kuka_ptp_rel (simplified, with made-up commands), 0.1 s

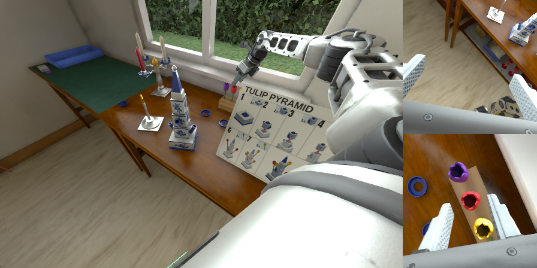R joints 93 63 -104 49 -70 60 -29, 562 -553 175, 42 8 -91, 18 -98 0, 45. L joints 73 126 -30 117 -36 80 -16, 257 373 490, 62 -40 -68, -48 -87 7, 110. Torso joints 462. Base. Head -33 48. Camera 106 -43 513, 56 -36 -74, -54 -84 0

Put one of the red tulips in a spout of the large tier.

R: PTP_REL {A1 -0.59, A2 -0.25, A3 0.09, A4 -0.40, A5 0.27, A6 -0.40, A7 -0.28}
